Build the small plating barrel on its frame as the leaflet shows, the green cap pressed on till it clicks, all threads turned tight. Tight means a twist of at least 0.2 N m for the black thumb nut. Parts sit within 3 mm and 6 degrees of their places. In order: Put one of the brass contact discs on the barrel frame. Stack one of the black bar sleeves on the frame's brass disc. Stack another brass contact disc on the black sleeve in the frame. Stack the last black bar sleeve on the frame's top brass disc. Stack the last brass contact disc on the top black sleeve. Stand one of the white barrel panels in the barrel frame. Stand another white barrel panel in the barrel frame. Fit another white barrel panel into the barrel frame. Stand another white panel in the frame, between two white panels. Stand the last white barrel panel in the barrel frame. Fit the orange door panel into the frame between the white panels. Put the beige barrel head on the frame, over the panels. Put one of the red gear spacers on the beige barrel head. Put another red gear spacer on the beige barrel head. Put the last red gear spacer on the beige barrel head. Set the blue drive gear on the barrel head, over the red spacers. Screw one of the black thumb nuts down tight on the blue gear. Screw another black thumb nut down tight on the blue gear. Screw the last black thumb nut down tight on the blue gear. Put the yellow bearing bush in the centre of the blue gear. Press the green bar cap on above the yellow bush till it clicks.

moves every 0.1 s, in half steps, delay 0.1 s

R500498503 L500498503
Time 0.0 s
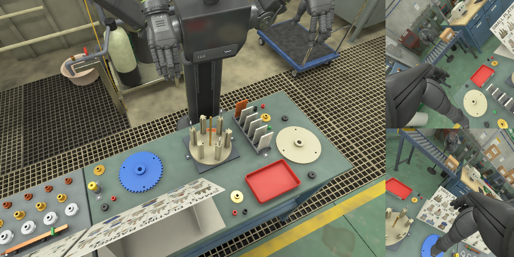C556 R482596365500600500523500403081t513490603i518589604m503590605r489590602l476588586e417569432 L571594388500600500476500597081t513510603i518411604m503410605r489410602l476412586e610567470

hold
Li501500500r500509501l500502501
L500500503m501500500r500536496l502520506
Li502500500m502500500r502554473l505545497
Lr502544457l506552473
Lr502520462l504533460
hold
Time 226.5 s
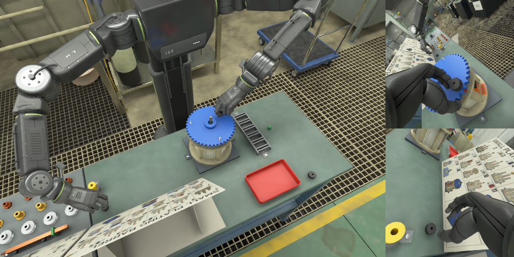C556 R410687305500600500599500488036t513515604i520564605m505563605r492534556l482533550e379615373 L521662378500600499592500540036t513484605i519435606m505437605r492466555l482467550e591593437

L491498537
L478500504m500506499
L489500453m500508499e476506456
L511500416m500506499e479524453
L521500423m500501500e486526465
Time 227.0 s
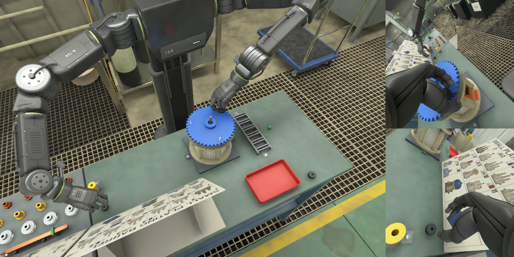C556 R410687305500600500599500488036t513515604i520564605m505563605r492534556l482533550e379615373 L518662381500600500592500540034t513484605i520437606m505438605r492466555l482467550e590592435

L517498454m500499500
hold
L504498499
hold
hold
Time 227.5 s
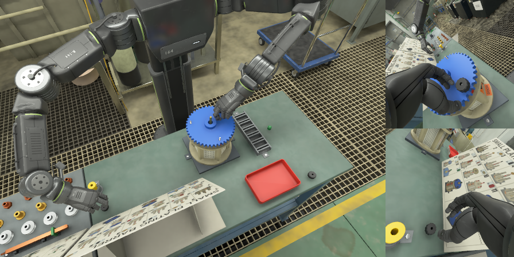C556 R410687305500600500599500489036t513515604i520564605m505563605r492534556l482533550e379615373 L521662373500600500592500539034t513484605i520437606m505438605r492466555l482467550e589594433

L521500511
L536500520
L526500523
L497498522
L472498536
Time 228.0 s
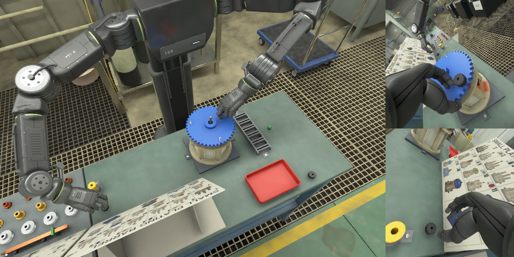C556 R410687305500600500599500488036t513515604i520564605m505563605r492534556l482533550e379615373 L524662374500600499592501540034t513484605i520437606m505438605r492466555l482467550e592595437

L464498555e499476508
L479500567e507480522
L498498562e512488529
L491500537i501504499e499490506
L478500504i500501500
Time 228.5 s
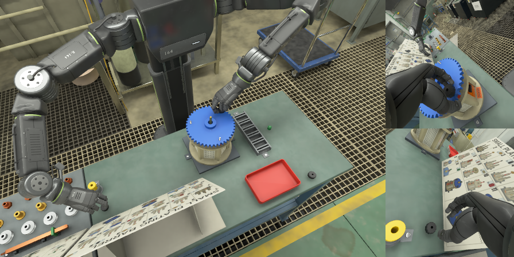C556 R409687305500600500599500488036t513515604i520564605m505563605r492534556l482533550e378615373 L520661384500600499592501540038t513484605i520437606m505431606r492466555l482467550e593592440

L489502453m500508499
L512500417m500506499
L541500433m500501500
L552500472m500499500e511520511
L531498504500500500500e511506514
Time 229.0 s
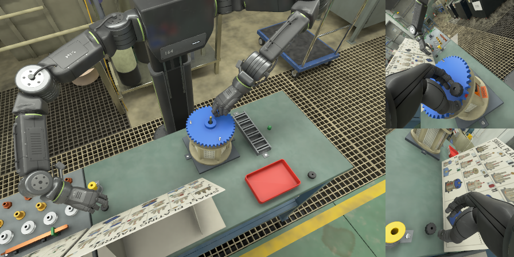C556 R410687305500600500599500488036t513515604i520564605m505563605r492534556l482533550e379615373 L520662375500600500592500539033t513484605i520438606m505439605r492466555l482467550e590594435

L501498517e498492501
L472498536
L464500555
L479500567
L498498562
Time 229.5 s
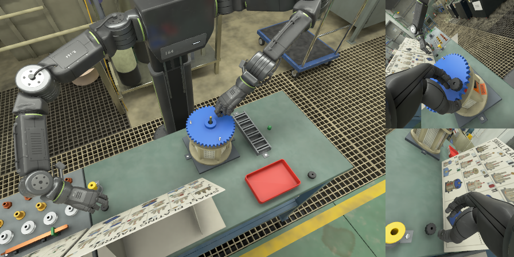C556 R410687305500600500599500488036t513515604i520564605m505563605r492534556l482533550e379615373 L521662378500600500592500540035t513484605i519435606m505438605r492466555l482467550e591593437

L491498537
L478500504
L489502453m500508499e479510456
L513500419m500506499e481524456
L541500433m500501500e498528484
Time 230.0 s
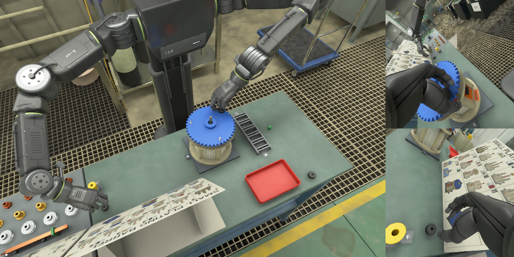C556 R410687305500600500599500488036t513515604i520564605m505563605r492534556l482533550e379615373 L518662383500600500592500539034t513484605i520437606m505437605r492466555l482467550e591592437

L552500472m500499500e513520513
L531498504e512512516
R502494506 L499498518e505500506
L472498536e497486500
L464500555e499478508
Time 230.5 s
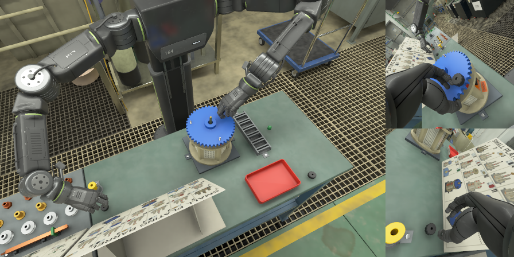C556 R410687305500600500599500488036t513515604i520564605m505563605r492534556l482533550e379615373 L524662375500600500592500539034t513484605i520437606m505438605r492466555l482467550e592595437

L479500567e508480524
L498498562e513490530
L491498537i501503499e505494509
L478500504m501506499e484492477
L489502453m500508498
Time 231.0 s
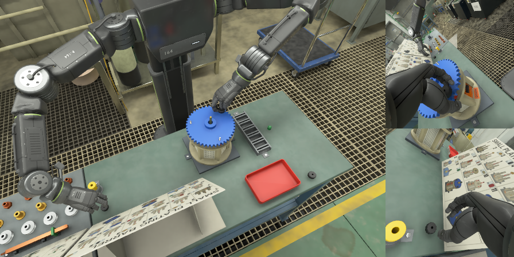C556 R409687305500600500599500488036t513515604i520564605m505563605r492534556l482533550e378615373 L520662384500600500592500540037t513484605i520438605m505431606r492466555l482467550e593592440

L513502419i500499500m500506498
L540500434m500501500
L552498472
L531498504m500498501
L501498517
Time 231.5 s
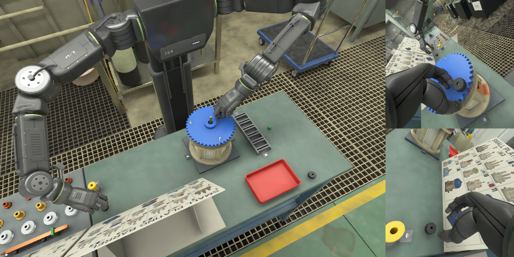C556 R410687304500600500599500489036t513515604i520564605m505563605r492534556l482533550e379615373 L522662374500600501592500539034t513484605i520437605m505439605r492466555l482467550e591596435

L472498536e493480498
L464500555e498472507
L479500567
L498498562i501504500
L491498537
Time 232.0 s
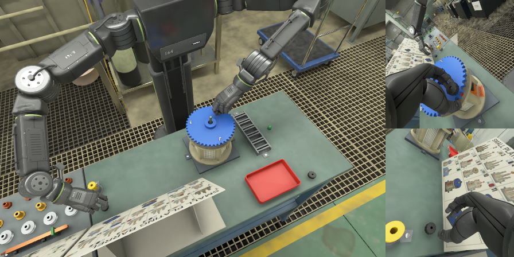C556 R409687304500600500599500488036t513515604i520564605m505563605r492534556l482533550e379615373 L520662380500600500592500540036t513484605i520436605m505436606r492466555l482467550e592593438

L478500504i500501500m500506499
L489500453m500508498
L511500416m500506498e480528455
L520500421m500501500e487528467
Le490514480
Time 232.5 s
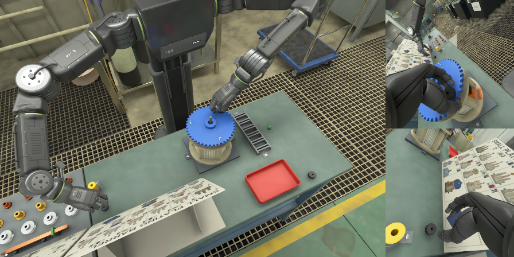C556 R410687305500600500599500488036t513515604i520564605m505563605r492534556l482533550e379615373 L519662379500600500592500539033t513484605i520438605m505439605r492466555l482467550e590593435

Lm500498501
L504496499
hold
hold
L521500511
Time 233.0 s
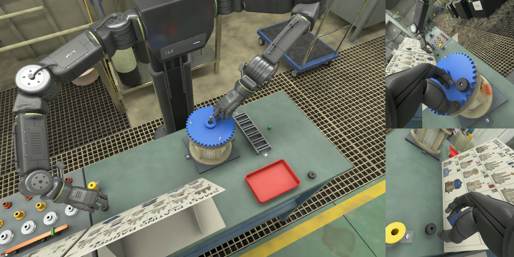C556 R410687305500600500599500488036t513515604i520564605m505563605r492534556l482533550e379615373 L521662373500600500592500539034t513484605i520438605m505437605r492466555l482467550e589595433

L536500520498500501500
L526498523
L497498522
L472498536
L464500555e498474507
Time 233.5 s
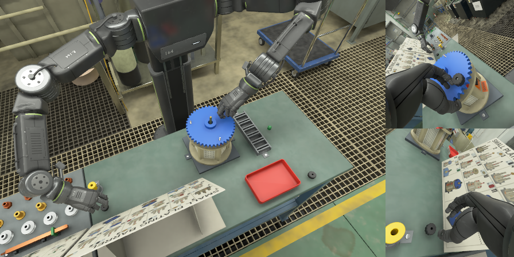C556 R410687305500600500599500488036t513515604i520564605m505563605r492534556l482533550e379615373 L524662375499600499592501539034t513484605i520438605m505437605r492466555l482467550e592596437

L479500567i501499500e507476522
L498498562e513486530
L491498537i500503500
L478500504m501506499
L489502453m500509498
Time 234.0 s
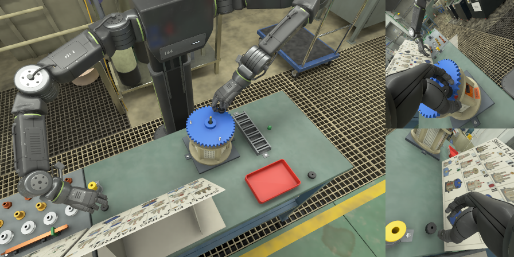C556 R410687305500600500599500488036t513515604i520564605m505563605r492534556l482533550e379615373 L520662384499600499592501540037t513484605i520437605m505432606r492466555l482467550e592592439

L513502419m500507498
L540500434m500501500
L552500472e513520513
L531498504m500498501
L501498517
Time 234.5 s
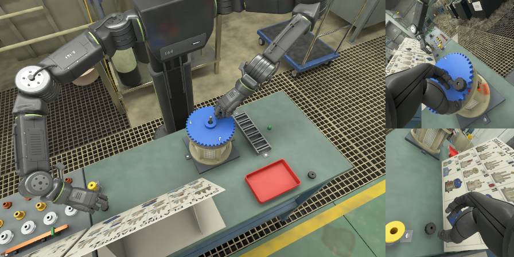C556 R410687304500600500599500489036t513515604i520564605m505563605r492534556l482533550e379615373 L524662374499600500592501539033t513484605i520438605m505438605r492466555l482467550e592596437

L472498536m500499500
L464500555i500499500
L479500567
L498498562
L492498536i501502500
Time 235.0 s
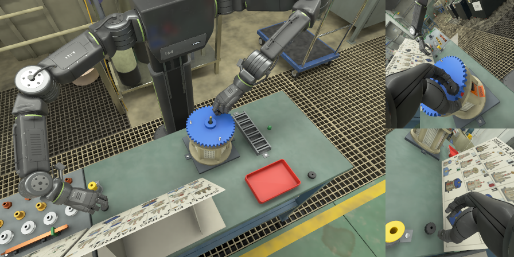C556 R410688304500600500599500488036t513515604i520564605m505563605r492534556l482533550e379615373 L520662380500600499592500540036t513484605i520435605m505436606r492466555l482467550e592593438

L478500504i500501500m500506499e484490477
L487500454m500509498e476504456
L509500417m500507498e478522451
L521500423m500503499e486528465
L519500453m500499500
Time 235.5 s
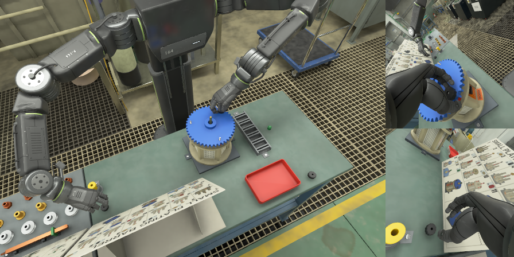C556 R410687305500600500599500488036t513515604i520564605m505563605r492534556l482533550e379615373 L519662379500600500592500539034t513484605i520437605m505439605r492466555l482467550e590593435

Lm500498501
Lm500498501
hold
hold
L521498511
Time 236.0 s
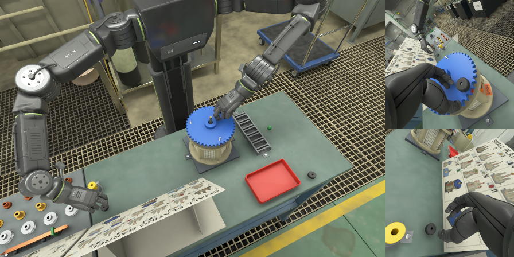C556 R410687305500600500599500488036t513515604i520564605m505563605r492534556l482533550e379615373 L521662373499600500592501539034t513484605i520437605m505438605r492466555l482467550e590595433

L534498522
L524498524
L497498522
L472500536
L464500555e498474507
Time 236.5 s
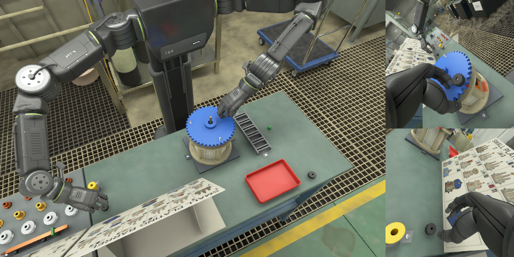C556 R410687305500600500599500488036t513515604i520564605m505563605r492534556l482533550e379615373 L524662375499600499592501539034t513484605i520437605m505438605r492466555l482467550e592596437

L479500567
L494500568
L491498540i501503500
L476500506m501506499
L489500453m500508498
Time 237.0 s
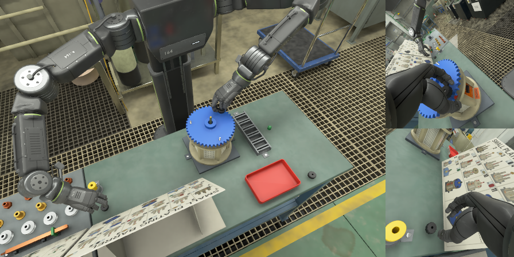C556 R409687305500600500599500488036t513515604i520564605m505563605r492534556l482533550e378615373 L520662384500600499592501540037t513484605i520437605m505432606r492466555l482467550e593592440

L514500416
L540498431m500501500e498528484
L552498472m500499501
L531498504
L501498517m500499500
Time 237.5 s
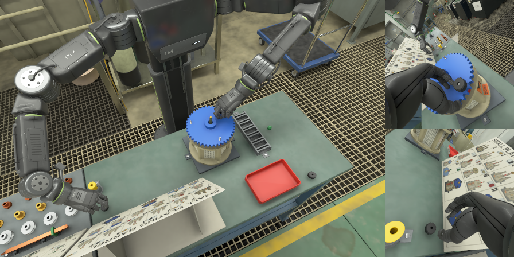C556 R410687304500600500599500489036t513515604i520564605m505563605r492534556l482533550e379615373 L523662374499600500592501539034t513484605i520438606m505438605r492466555l482467550e592596437

L474500535
L464500555
L480500566
L496498564500500500500i501503499e514486532
L491498537i500503499e500486507
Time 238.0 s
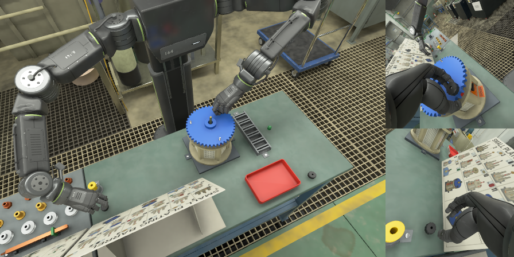C556 R410688304500600500599500488036t513515604i520564605m505563605r492534556l482533550e379615373 L520662380500600499592501540036t513484605i520435606m505436606r492466555l482467550e592594438

L476500508i500501500m500506499e482484476
L477498477m500508498e479498463
L490498457t500497500i500502500m500501499e479506463
L501500462t500495500i500505500m500498500e490512477
Li500505500m500497501
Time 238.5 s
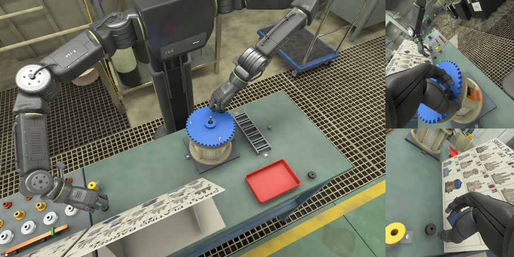C556 R410687305500600500599500488036t513515604i520564605m505563605r492534556l482533550e379615373 L517662381500600500592500540033t513484605i520438605m505438605r492466555l482467550e591592436

Lt500496500i500505500
Lt500501500i500505500m500499500
Li500505500
L500500503500506500500t500498500i500501500m500501500
L501500502500534500500t501488497i499504498m500506499r500500499l500500499
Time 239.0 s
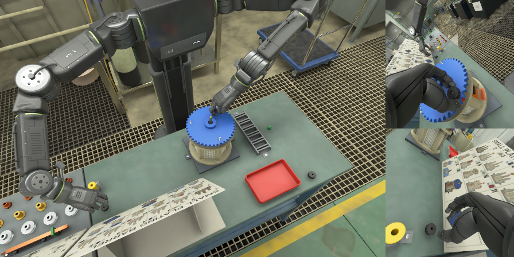C556 R410687305500600500599500488036t513515604i520564605m505563605r492534556l482533550e379615373 L518662378500600500592501540029t513481605i520445606m505435605r492466555l482467550e590593435

L502500503500566500500t501482495i499506497m500508498r500500497l501500498
L501500504500594500500t501482495i499507498m500507498e483562458
L498498504500606503500t500482494i498510497m500505498l501500498
L496498501500612503500t499481494i498512497m500505499r500500498l500500498
L496498501500614503500t498479492i498515495m500505498r500500498l500500498e446528430
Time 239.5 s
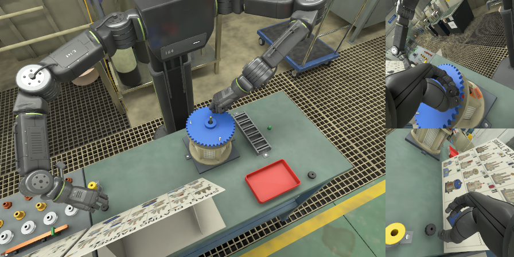C556 R410687305500600500599500488036t513515604i520564605m505563605r492534556l482533550e379615373 L518662379500600500600500493019t517476604i520445605m505443603r492466553l483467548e587603428

L496498501501614502500t496476491i498516494m500506498r500500498l500500498e433494426
L497498502500610500500t495473489i498517494m499506498r500500498l500500498e424466427
L497496502500580500500r500500498e437462445
L497496502500548500500t493473488m500505498r500500498l500499498
Lt492473488i498517493
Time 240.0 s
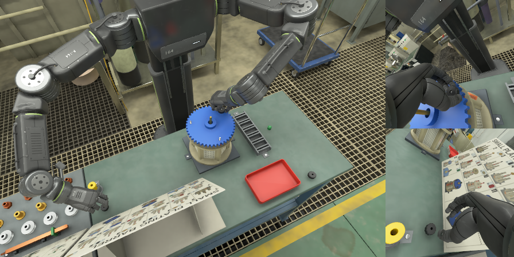C556 R410687305500600500599500488036t513515604i520564605m505563605r492534556l482533550e379615373 L518662379499600500575500434017t520475604i520445605m504446603r492467550l482467545e578601418

hold
Lt490474488r499499499l500499499
hold
Lt496480492i497512496m500504498
L495496504t497493498i498503499m500502499r501500500
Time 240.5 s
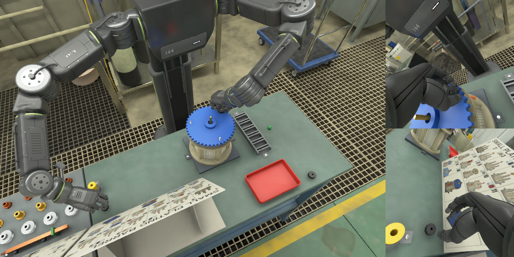C556 R410687305500600500599500488036t513515604i520564605m505563605r492534556l482533550e379615373 L518662379499600500569501428016t519475604i522447605m505445603r491466548l482465543e576600416

L497494502t501501500i500499500m501500500r501501501l500501501e492486496
Lt500501500i500498500m500499500
Lt500501500i500498500m500498500
Lt499501500i500497500m500497500
L501498504500492500500t497505500i500494500m500494501r500500501
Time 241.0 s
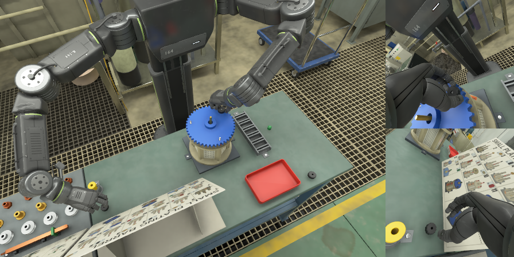C556 R410687305500600500599500488036t513515604i520564605m505563605r492534556l482533550e379615373 L518662379499600500569501427022t521478604i522444605m505444603r492467549l482466544e575598416

L501500504500454500500t494506500i499495500r499500503l500500501
L500500503500410500500t491506500m500497501e547484547
L501500502500376500500t494503500m501499501r499499504l501501504
L502498503500358500500t497500500i499499500m501499501r500499503e557452577
L502496503498352501500r500499503l500500503
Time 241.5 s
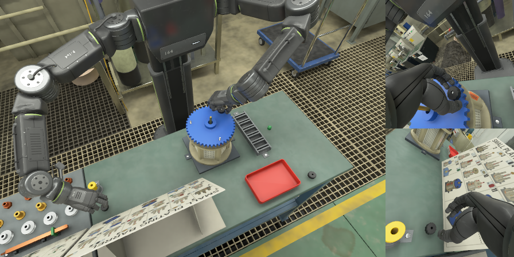C556 R410687305500600500599500488036t513515604i520564605m505563605r492534556l482533550e379615373 L518662379500600500590500456034t513485604i521438605m505438604r491467552l482467546e580596422

L501496502498356501500t500497501i500502501m500501501r500500502l500500502
L500496503498394504500t500495500i500504500m500504500l500500502e503430540
L498498504i500505500
Lt500495500i500506500m500505500
Lt499500500m500504500
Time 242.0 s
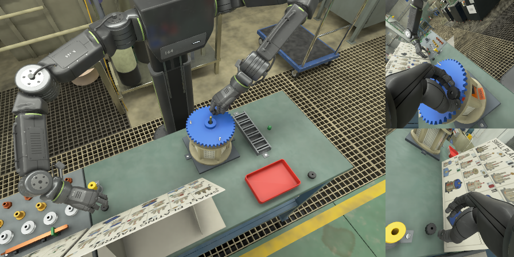C556 R410687305500600500599500488036t513515604i520564605m505563605r492534556l482533550e379615373 L518662379500600500593500537028t513482605i520441605m506441605r491466555l482467550e585583433

Lt500501500i500505500m500504500
L500500503500504500500t500501500i500506500m500505500
L500500503500534500500i500506500
L501500502500566500500i499500500m500505500e515576481
L504500502500594500500t501490498i499504498m500502499
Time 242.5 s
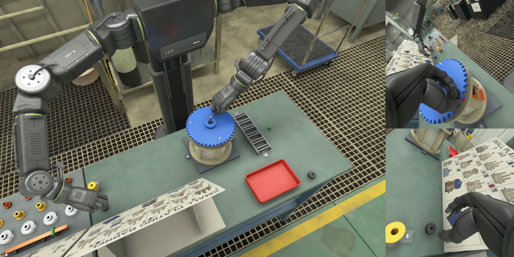C556 R410687305500600500599500488036t513515604i520564605m505563605r492534556l482533550e379615373 L517662379500600500593500536023t512483605i520448606m506447605r491466555l482467550e585584433

L504500502498606501500t501476493i498510496m499507496r500500498l500500498e486574453
L501498504500612503500t503467487i497518492m499514492
L499498506500612503500t502471488i497520492r500500497l501500498e454540437
L499498506501612502500t500471488i497522491l501499498
L500498507500608500500t498469487r500500498e434506434
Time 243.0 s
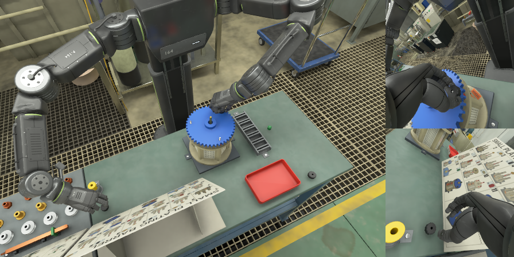C556 R410687305500600500599500488036t513515604i520564605m505563605r492534556l482533550e379615373 L518662378500600500595500470017t517478604i519446606m505450604r492466553l482467548e583598424

L502498509500580500500t495469487i499523491m499510495r500500498l500500498e442490448
L503496508t492470486i502523490r500500498l500500498e464488470
L503496508500520500500t489470486i503524490r500500498e482492486
Lt487471486m501507496r500500498l500500498
Li497523490r500499498
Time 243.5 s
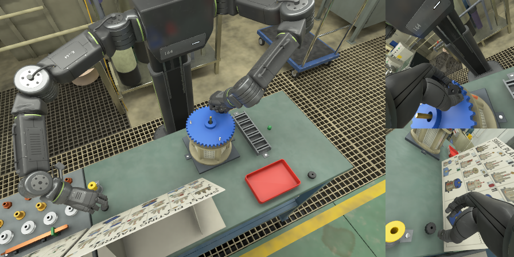C556 R410687305500600500599500488036t513515604i520564605m505563605r492534556l482533550e378615373 L517662378499600501569501428014t521476604i522446606m503453603r492466550l482466545e575598416

Lt488470486i494520491l500499498
Lt492476491i496515494m501507496
L502496506t496492498i501507498m501503499r500501500l500500501
L502494506t501501500i504501500m500501500r500501501
Lt500501500i502500500m500499500
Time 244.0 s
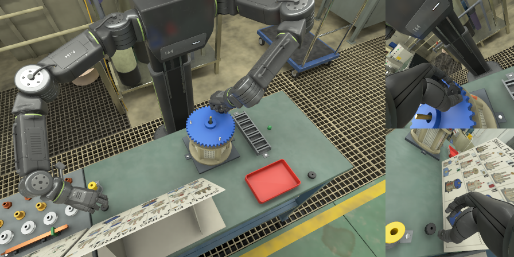C556 R410687305500600500599500488036t513515604i520564605m505563605r492534556l482533550e379615373 L517662378499600501569501428016t521477604i521445606m503452604r492466548l482466543e575598416

Lt499502500i501499500m500498500
Lt499502500i501498500m500497500
L504498505499492498500t498505500i500494500m500493500r500500501l500500501
L502500503499454498500t494507500i499492499m501488500r500500502l501501502
L501500502499410498500t494504500i498494499m502488500l501502503e547484547
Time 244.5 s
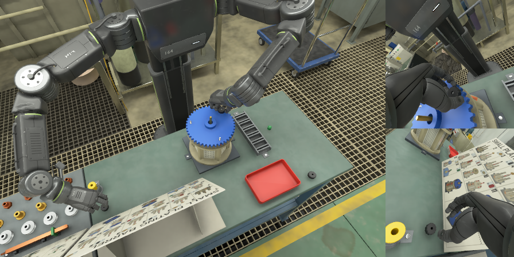C556 R410687305500600500599500488036t513515604i520564605m505563605r492534556l482533550e379615373 L518662379499600500569501428023t521481604i523443606m502447604r492466549l482466545e575597416

L501500502500374500500t494501500m502494500r500499503
L502498503500358500500i498500500m502499500r500500503l500500501
L501496502498352501500r500500503l500500501
L500496503498356504500t499497500i499502500m501501501r500500503l500499502
L498496501498394504500t499495500i500505500m500504501
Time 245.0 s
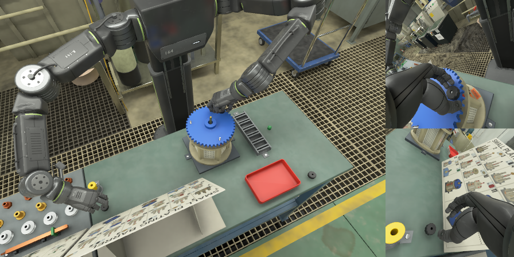C556 R410687305500600500599500488036t513515604i520564605m505563605r492534556l482533550e379615373 L518662379502600500600498494035t514484604i520437605m505437604r492466554l482468548e585592428

L498498504499438506500
Lt499496500i500505500m500505500
Lt500501500i500505500m500505500
Li500505500m500505500
L500500503498506501500i500505500m500505500
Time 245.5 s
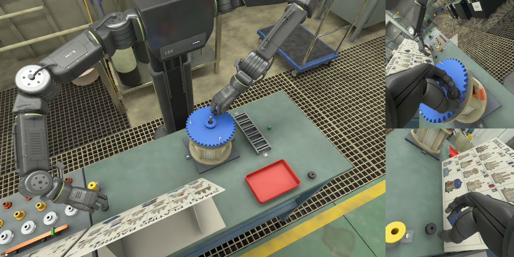C556 R410687305500600500599500488036t513515604i520564605m505563605r492534556l482533550e379615373 L518662379500600500592500540024t512481604i520444605m505444605r492466556l482467550e585582433

L500500503500534500500i499500500m500506500e510540490
L500500503500566500500t500494499i499503499m500503498
L502498503500594500500t502480495i499509497m500508496r500500498l500500499
L502498503498606501500t503469489i498516495m499513493l500500498e490580455
L502498503500612503500t502467486i498517493m499515492r500500497l501500498e470562442
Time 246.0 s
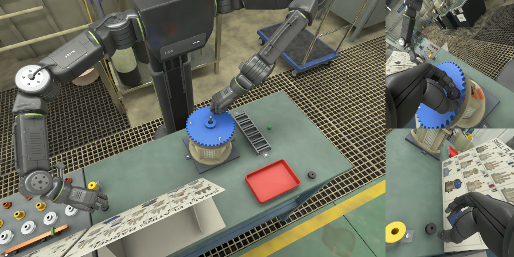C556 R410687305500600500599500488036t513515604i520564605m505563605r492534556l482533550e379615373 L518662379500600500599500514021t514480604i520447605m505448605r492466555l482467550e586590431

L498498504500612503500t499468487i497519493m499517492l501500498
L498498504501614502500t495470487i497521492r500500498l501500498e443530433
L499498506500608500500t492470487m502513494r500500498l500500498e431502434
L500496503500580500500t489471487i497522491r500500498l500500498
Lt487473487i496520491m504512493r500500498l500500498
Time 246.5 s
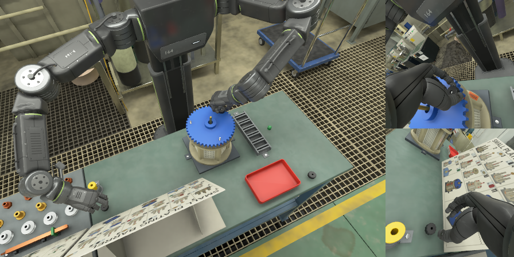C556 R410687305500600500599500488036t513515604i520564605m505563605r492534556l482533550e379615373 L518662379499600500582501443012t524474603i521447606m501452604r492466552l483467546e579599419

Lt492469485i495520492m501516492r500500498
hold
Li489517493m499514493r500499498l500499499
Lt491468485i490517493m501515492
R500502503 Lt494472487i493516494
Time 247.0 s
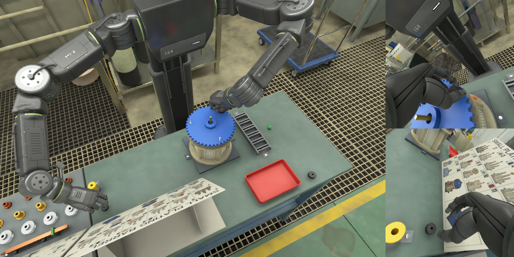C556 R410687305500600500599500488036t513515604i520564605m505563605r492534556l482533550e378615373 L517662379499600501569501428007t528471602i525450605m501454604r492466549l482467544e575598416

R498518504 Lt493482493i497513496m504510494r500500501l500500501
R498534504 Lt490500500i496500498m503496498r500501504
R500554507 L502496503t488514503i497492499m500487500r500501503l500501504
R501566504 L502492503t487506503i498500499m501496500r500501506
R501566504 L500478503t486510503i499497500m501494501
